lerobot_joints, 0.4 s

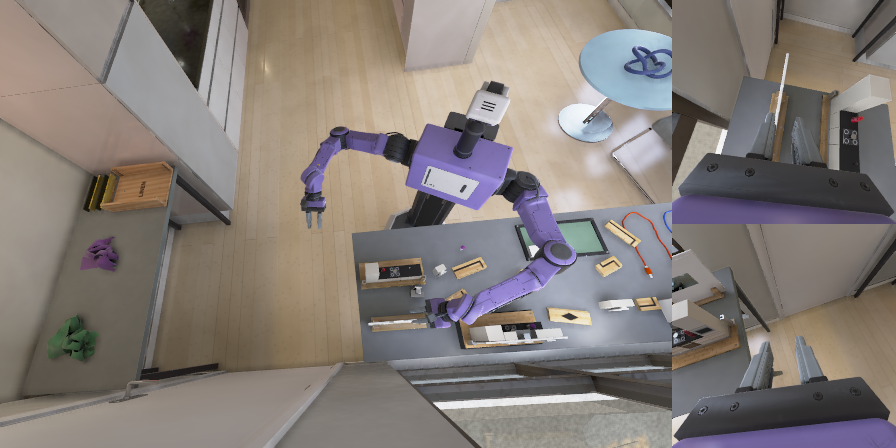R joints 151 110 48 116 63 85 -32, 489 -443 258, 63 23 -75, 34 -94 -1, 33. L joints 102 34 79 76 101 59 -40, 659 65 245, 32 -56 -76, -87 -50 0, 25. Torso joints 797. Base. Camera 814 -71 1347, -31 -24 -92, -43 90 -9
{"right_j1.pos": 151.4, "right_j2.pos": 109.9, "right_j3.pos": 48.1, "right_j4.pos": 116.2, "right_j5.pos": 62.5, "right_j6.pos": 85.4, "right_j7.pos": -32.4, "right_grip.pos": 35, "left_j1.pos": 102.0, "left_j2.pos": 33.6, "left_j3.pos": 78.7, "left_j4.pos": 76.4, "left_j5.pos": 100.7, "left_j6.pos": 58.6, "left_j7.pos": -39.9, "left_grip.pos": 27, "t1.pos": 797.5, "forward.pos": 0.0, "left.pos": 0.0, "turn_left.pos": 0.0}

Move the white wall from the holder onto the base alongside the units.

{"right_j1.pos": 151.4, "right_j2.pos": 109.8, "right_j3.pos": 48.1, "right_j4.pos": 116.3, "right_j5.pos": 62.5, "right_j6.pos": 85.4, "right_j7.pos": -32.3, "right_grip.pos": 35, "left_j1.pos": 101.0, "left_j2.pos": 32.3, "left_j3.pos": 78.9, "left_j4.pos": 73.8, "left_j5.pos": 101.1, "left_j6.pos": 58.5, "left_j7.pos": -41.4, "left_grip.pos": 27, "t1.pos": 797.5, "forward.pos": 0.0, "left.pos": 0.0, "turn_left.pos": 0.0}
